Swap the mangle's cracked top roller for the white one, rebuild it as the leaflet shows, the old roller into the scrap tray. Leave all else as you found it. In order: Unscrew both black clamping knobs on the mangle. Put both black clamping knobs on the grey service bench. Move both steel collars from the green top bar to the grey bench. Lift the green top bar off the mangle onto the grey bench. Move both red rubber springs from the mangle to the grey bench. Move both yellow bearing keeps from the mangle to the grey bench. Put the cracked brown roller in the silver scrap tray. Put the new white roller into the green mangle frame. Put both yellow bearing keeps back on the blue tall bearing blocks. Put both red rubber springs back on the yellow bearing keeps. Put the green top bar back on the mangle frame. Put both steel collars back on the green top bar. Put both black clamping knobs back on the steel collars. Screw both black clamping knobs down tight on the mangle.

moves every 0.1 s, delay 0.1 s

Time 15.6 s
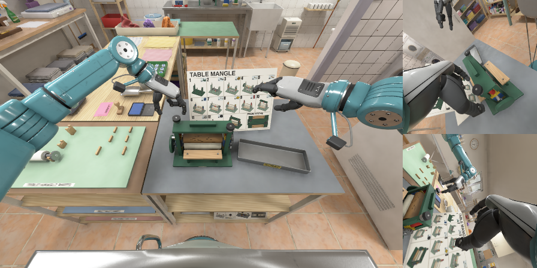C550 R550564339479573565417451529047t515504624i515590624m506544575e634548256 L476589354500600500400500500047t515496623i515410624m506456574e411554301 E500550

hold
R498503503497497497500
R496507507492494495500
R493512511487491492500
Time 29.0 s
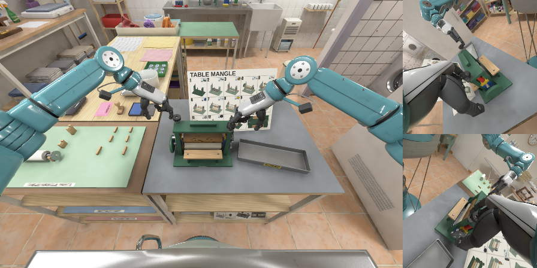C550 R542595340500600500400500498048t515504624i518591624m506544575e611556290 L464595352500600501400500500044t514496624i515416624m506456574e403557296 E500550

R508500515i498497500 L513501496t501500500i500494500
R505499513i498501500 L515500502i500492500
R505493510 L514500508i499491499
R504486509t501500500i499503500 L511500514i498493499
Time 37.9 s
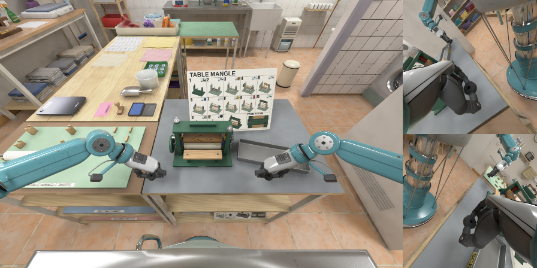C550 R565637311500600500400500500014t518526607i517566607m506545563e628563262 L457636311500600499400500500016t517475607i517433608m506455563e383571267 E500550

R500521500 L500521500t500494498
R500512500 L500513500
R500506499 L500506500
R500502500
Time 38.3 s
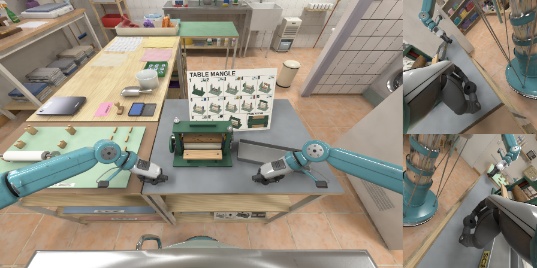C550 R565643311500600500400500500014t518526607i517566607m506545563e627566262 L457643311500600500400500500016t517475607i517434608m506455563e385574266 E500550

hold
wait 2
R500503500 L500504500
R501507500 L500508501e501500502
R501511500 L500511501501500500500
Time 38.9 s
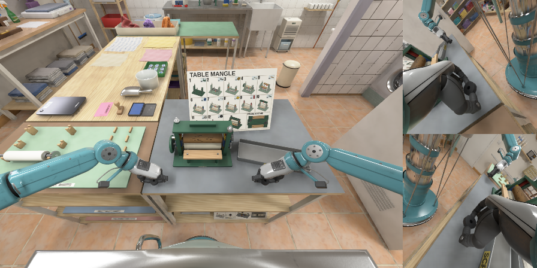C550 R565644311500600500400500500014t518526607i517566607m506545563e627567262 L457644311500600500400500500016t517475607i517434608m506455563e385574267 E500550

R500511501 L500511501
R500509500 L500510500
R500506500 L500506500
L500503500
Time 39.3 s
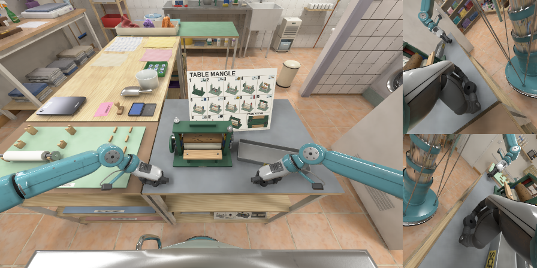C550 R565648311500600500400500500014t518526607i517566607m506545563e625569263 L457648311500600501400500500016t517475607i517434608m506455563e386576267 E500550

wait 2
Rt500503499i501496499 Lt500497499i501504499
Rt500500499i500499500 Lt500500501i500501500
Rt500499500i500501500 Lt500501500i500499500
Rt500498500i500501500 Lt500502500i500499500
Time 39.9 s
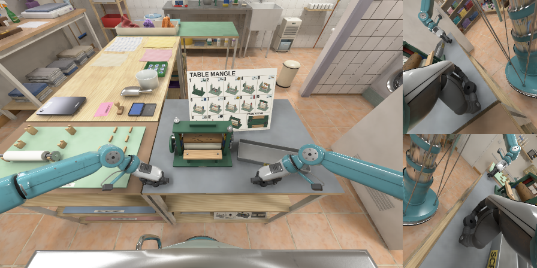C550 R565649311500600500400500500015t518526606i517567608m506545563e625569263 L457649311500600501400500500016t517475607i517433608m506455563e386576267 E500550

Rt500497500i500502499 Lt500503500i500498500
Rt500497500i500502500 Lt499503500i499498500
Rt498492500i499508500m500499504 Lt498507499i499492499m500501504
Rt499494500m500500506 Lt499505499i499491499m500502507
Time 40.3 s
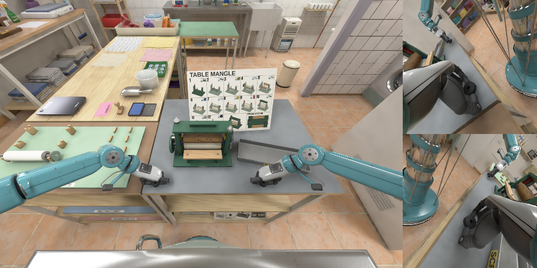C550 R565649311500600500400500500020t518522606i517570607m506545563e625569263 L457649311500600501400500500021t517479607i517431608m506455563e386576267 E500550

Rt499496500i499505500m500500506 Lt500503499i499492499m500502508
Rm500500506 Li500498500m500500506
R500497500m500499505 L500497500i500501500m500499505
R500491500m500499504 L500491500
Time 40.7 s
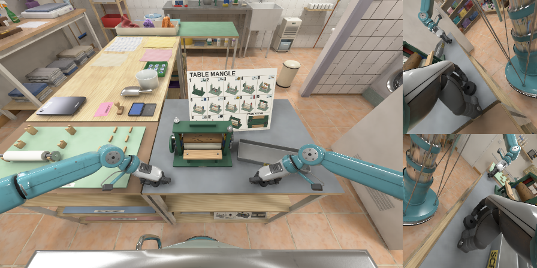C550 R565649311500600500400500500028t516517606i516576608m506544571e625569263 L457649311500600501400500500028t516482606i516422607m506457572e386576267 E500550

R500481501m500500503 L500481501
R500470501 L500469502
R497460503m500500501 L502460504
R493453506e506481503 L504454508
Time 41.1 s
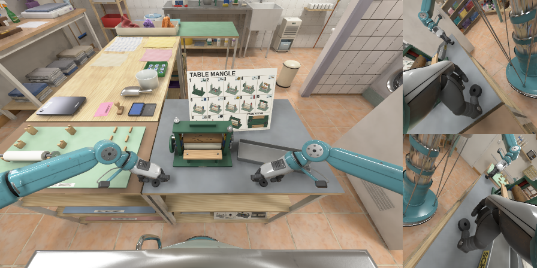C550 R565639312500600500400500500027t516517606i516576608m506544574e628564262 L457639312500600501400500500027t516482606i516424607m506456574e383571267 E500550

R491451508e504482506 L506451511
R490450510e502484508 L506449513
R489449510 L506449513
R489448510 L507448513
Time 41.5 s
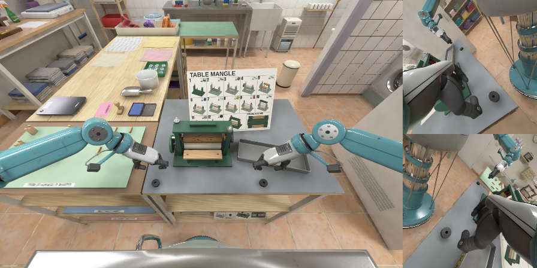C550 R561618315500600500400500500027t516517606i516576608m506544574e629557265 L459618316500600501400500500027t516482606i516424607m506456574e383565272 E500550

R489449509 L507449513
R489449510 L508449514
R484454514 L510454519499500500500
R477464521 L514464528e520486529
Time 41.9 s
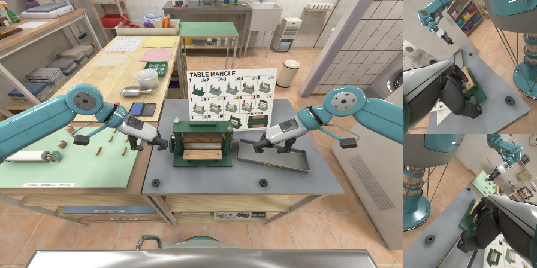C550 R556596319500600500400500500027t516517606i516576608m506544574e627553272 L462596322500600501400500500027t516482606i516424607m506456574e387559281 E500550

R470479529 L519479537
R464496533 L522496543
R462508534 L524507544
R463511533e465505532 L523511543
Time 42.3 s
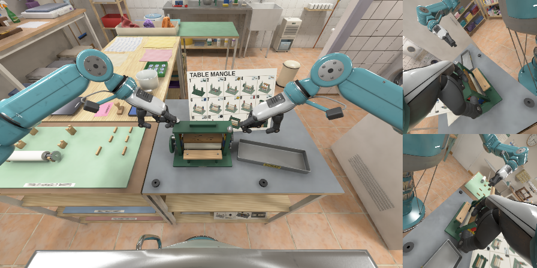C550 R543589331500600500400500500027t516517606i516576608m506544574e614555287 L471589338500600499400500500027t516482606i516424607m506456574e400557294 E500550

R469510528e470502525 L520511537
R477508522 L515509529501500500500
R484505514 L510506519
R490503509 L506504511
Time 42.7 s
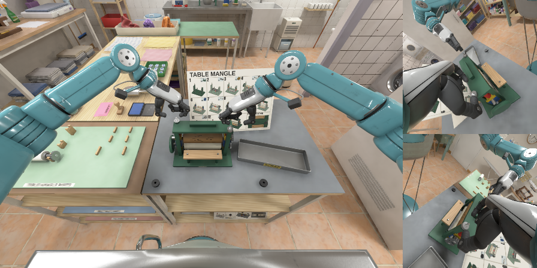C550 R531593342500600499400500500027t516517606i516576608m506544574e603555296 L478593352500600499400500500027t516482606i516424607m506456574e413557301 E500550

R495502505 L502502506
L501501503
L500500501
hold
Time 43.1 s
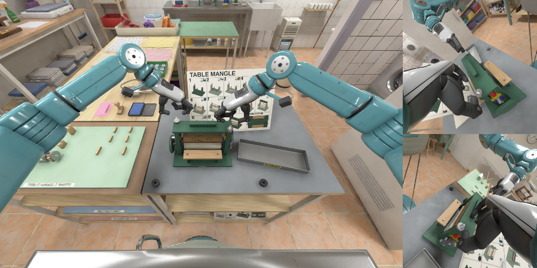C550 R529593344500600500400500500027t516517606i516576608m506544574e601555297 L479593355500600500400500500027t516482606i516424607m506456574e415556302 E500550

hold
hold
R500507500t500503500i500499500 L500507500t500496500i500504500
R500514500t500506499i501494498m500500499 L500514500t500494499i501506499m500500499
R499519500t500502500i500498500m500500499 L500519500t500499500i500501500m500500501
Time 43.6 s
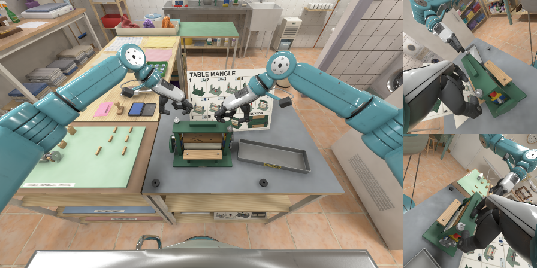C550 R529595344500600500400500500026t516519606i516575608m506544574e601557297 L479595355500600500400500500025t516481606i516425607m506456574e414558302 E500550

R499520499t500503499i500496499 L500520500t500497499i500504499m500500499
R500517499t501510497i502490497m500500498 L500516500t501489497i502511496m500500498
R500511500t500500501i500500501m500500501 L500510500t500500501i500500501m500500501
R500505500t501505499i501495499m500500499 L500505500t500502501i499497502m500500501
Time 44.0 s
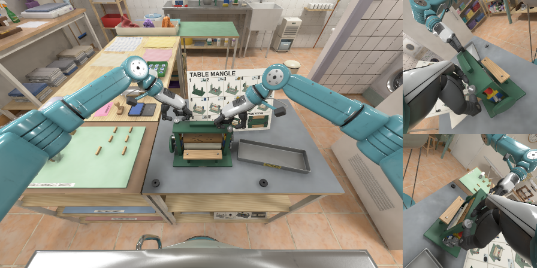C550 R529603344500600500400500500014t517526605i518567605m506544573e601560296 L479602355500600500400500500013t517473604i518434605m506456573e415561301 E500550

Rt500495502i499506502m500500502 Lt500506502
Rm500500501
hold
hold
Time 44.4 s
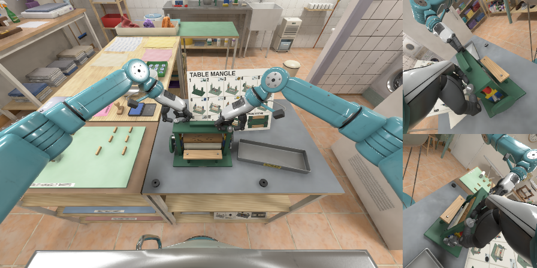C550 R529603344500600500400500500020t517523606i517571607m506543574e601560296 L479603355500600500400500500021t517478606i517428608m506456574e415561301 E500550

Rt500505500i500495500 Lt501495500i501505500
Ri500495500
Rt501504500 Li501505500
Rt501502500i501495500 Li500505500
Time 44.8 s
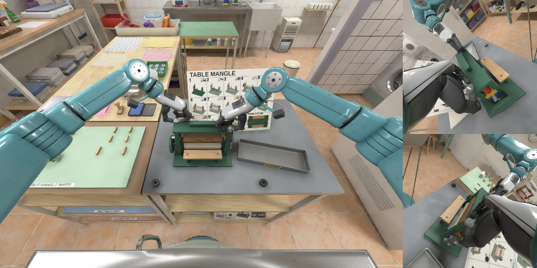C550 R529603344500600500400500500014t517527607i517568607m506543574e601560296 L479603355500600500400500500014t517474606i518433608m506456574e415561301 E500550

Lt500499500i500505500
Rt500501500i500495501 Lt500498500i500505500
Rt500502500i500495501 Lt500497500i501505500
Rt500503500i500495500 Li500501500
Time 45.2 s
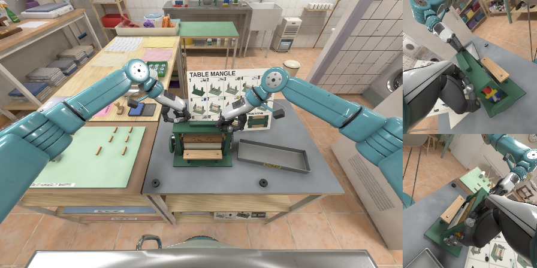C550 R529603344500600500400500500010t517528607i518563608m506543574e601560296 L479603355500600500400500500010t517472607i518438608m506456574e415561301 E500550

Rt500500499i500499499 Lt500499499i500502499
Rt500502498i501498498m500500499 Lt500497498i500504497m500500497
R500497500t500503498i501497498m500500497 L501496500t500496498i501506497
R500490500t500502499i500498499 L500490500m500500497
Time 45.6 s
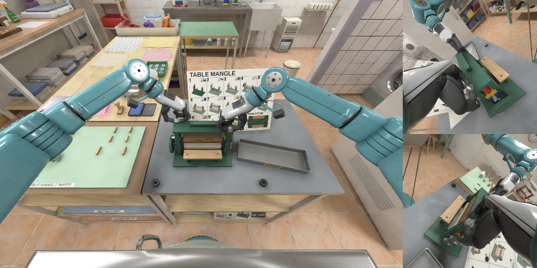C550 R529603344500600500400500500009t517529606i518562608m506544573e601560296 L479603355500600500400500500008t518470606i518438608m506456572e415561301 E500550

R500482500i500497499m500500497 L500483500t500495498i501507497m500500497
R500477500m500500497 L500477500m500500497e497487502
R501476498m500500497 L499476498m500500497e496487502
R503479495 L497479494i501507497m500500497e492490499
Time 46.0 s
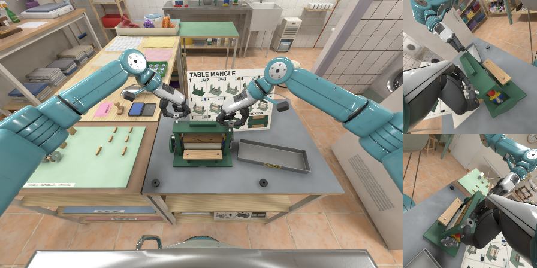C550 R529594344500600500400500500009t517529606i518562608m506544569e602556296 L479594355500600500400500500008t518470606i518438608m506456569e414557302 E500550

R509487484m500500498 L492487483
R517496469 L485496468m500500497
R523502457t500502500e537499471 L479504457
R525505452499500501500i501496498m500501498e539498465 L476506452m500500497
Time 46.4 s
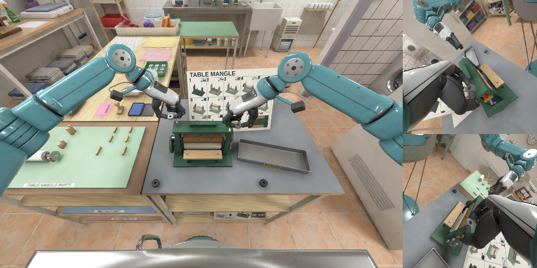C550 R535591332500600501400500500009t517529606i518562608m506544567e612555289 L473591343500600500400500500008t518470606i518438608m506456565e402558295 E500550

R524514455t500503499i501495498 L477514455
R521527461m500500497 L481527462
R515540472t500504498i501494498m500500497 L487541472m500499499
R508549484i501493497 L492550483
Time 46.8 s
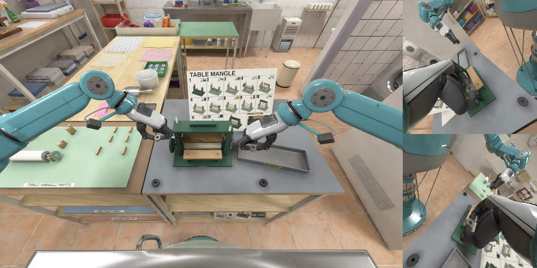C550 R544602316499600500400499500008t518530607i518562608m506544564e624557275 L465602327500600500400500500008t518470606i518438608m506456563e389562282 E500550

R505554491t500503498i501494497 L495554491e497517486
R504556493t500501499i500496498 L496556494e500517489
R503555493i501495498 L497555494
R502554494t500502498 L498553494
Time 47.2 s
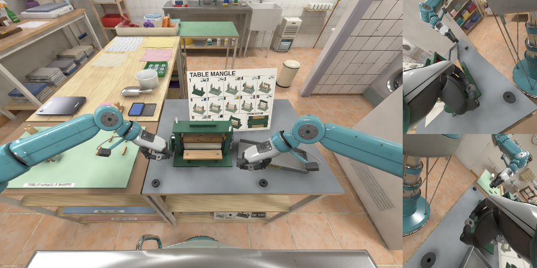C550 R546625312499600499400499500008t518530607i518562608m506544563e623565270 L464625323500600499400500500008t518470606i518438608m506455563e389570277 E500550

R502546496t500503498i501494497 L498546496
R501536498t500504498 L499536498
R500524499i501493497 L500524500
R500515499t500502499i501495498 L500515500
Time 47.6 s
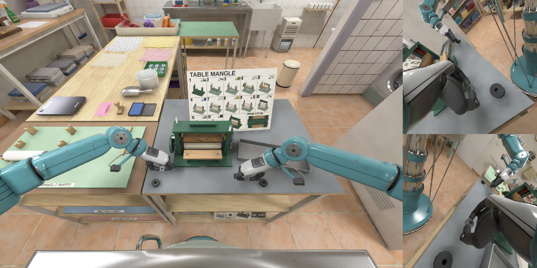C550 R546641311499600499400499500008t518530607i518562608m506544563e620571269 L463641322500600500400500500008t518470606i518438608m506455563e392576275 E500550

R500508500t500500499i501497498m500500501e499500501 L500508500
Rm500500502
hold
Ri500497499m500500502
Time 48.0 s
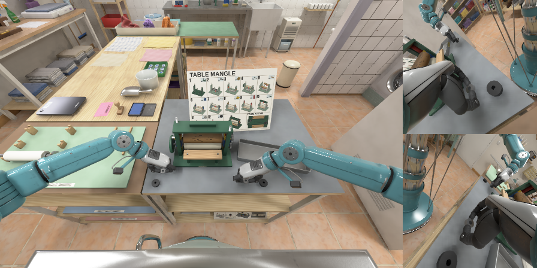C550 R546643311499600500400499500009t518529606i518562608m506544565e620572270 L463644322500600500400500500008t518470606i518438608m506455563e393577275 E500550

hold
hold
R501504500501500499500 L500503500
R501508500 L499507500
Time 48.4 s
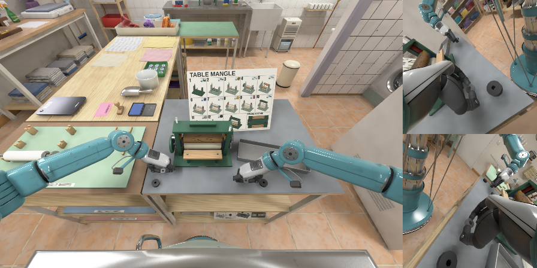C550 R546644311500600500400500500009t518529606i518562608m506544566e620572270 L463644322500600500400500500008t518470606i518438608m506455563e393578275 E500550

R500511500 L499510500
R500511500 L500510500
R500509500 L500509500
R500506500 L500506500
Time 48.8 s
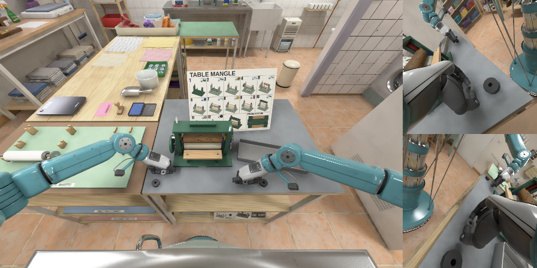C550 R546648311500600500400500500009t518529606i518562608m506544566e619574270 L463648322500600500400500500008t518470606i518438608m506455563e394579275 E500550

hold
L500501500
hold
hold
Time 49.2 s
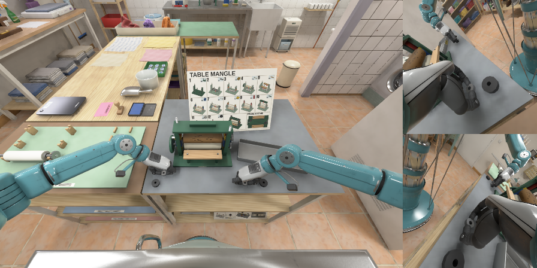C550 R546649311500600500400500500009t518529606i518562608m506544566e619574270 L463649322500600500400500500008t518470606i518438608m506455563e394580275 E500550

R500501501m500500501 Lt500497499i501506498
Ri500499500m500500501 Lt500499499i500502499
Rt500499500i500501500m500500499 Lt500501500i500499500
Rt500498500i500502500m500500499 Lt500502500
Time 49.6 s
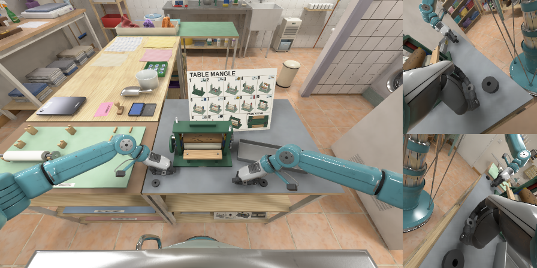C550 R546649312500600500400500500009t518529606i518562608m506544567e619574270 L463649322500600500400500500009t518470606i518437608m506455563e394580275 E500550

Rt500497500i500503500 Lt500503500i500498500
Rt500497500 Lt500503500i500498500
Rt499495500i499508500m500500502 Lt499506500i499493499m500500502
R500500499i498509500m500499505 Li499492499m500501506
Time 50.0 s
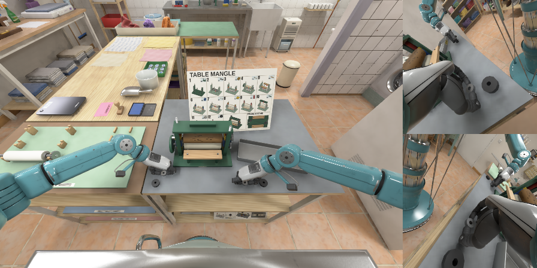C550 R546649312500600500400500500015t518525606i518565607m506544566e618574270 L463649322500600500400500500015t518474606i517434608m506455563e394580275 E500550

Rt499498500i498509500m500500506 Lt499503500i499494500
Ri499506500m500500505 Li500498500m500500506
R500499500m500500504 L500499500m500500506
R500494500 L500494500i500501500
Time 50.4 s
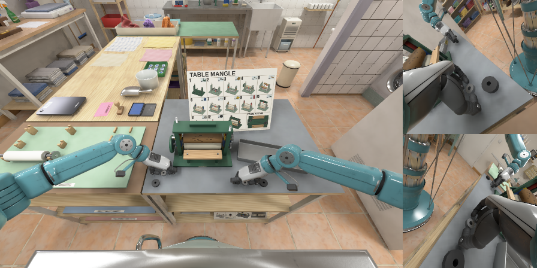C550 R546649311500600500400500500021t517523606i516574607m506544573e619574270 L463649322500600500400500500020t517477606i517428608m506456571e394580275 E500550

R500486501i500499501 L500487500m500500503
R500475501i500497500 L500477500
R498465502500502500500 L500468500m500500501
R495460504500509500500i500497500 L500463500
